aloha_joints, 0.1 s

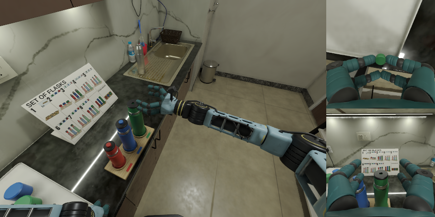R joints 55 39 -76 99 3 8 149, 538 60 1174, 42 91 0, 91 -42 0, 82, tips 19 -49 131, 19 49 131, -19 48 131, -19 -49 131. L joints 50 74 -121 137 -158 60 75, 162 243 864, 0 0 -100, 98 -21 0, 15, tips 19 16 108, 19 -16 109, -19 -7 108, -19 7 108. Torso joints 847. Base. Camera 132 -1 1546, 68 -2 -74, -3 -100 0
[0.868, 1.288, -2.117, 2.392, -2.752, 1.047, 1.313, 0.14, 0.019, 0.016, 0.108, 0.019, -0.016, 0.109, -0.019, -0.007, 0.108, -0.019, 0.007, 0.108, 0.959, 0.673, -1.320, 1.736, 0.054, 0.137, 2.597, 0.73, 0.019, -0.049, 0.131, 0.019, 0.049, 0.131, -0.019, 0.048, 0.131, -0.019, -0.049, 0.131, 0.847, 0.000, 0.000, 0.000]

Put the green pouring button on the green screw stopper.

[0.884, 1.320, -2.109, 2.437, -2.733, 1.070, 1.293, 0.00, 0.019, 0.014, 0.108, 0.019, -0.013, 0.107, -0.019, -0.006, 0.107, -0.019, 0.005, 0.107, 0.960, 0.673, -1.320, 1.736, 0.054, 0.137, 2.597, 0.73, 0.019, -0.049, 0.131, 0.019, 0.050, 0.131, -0.019, 0.049, 0.131, -0.019, -0.049, 0.131, 0.847, 0.000, 0.000, 0.000]
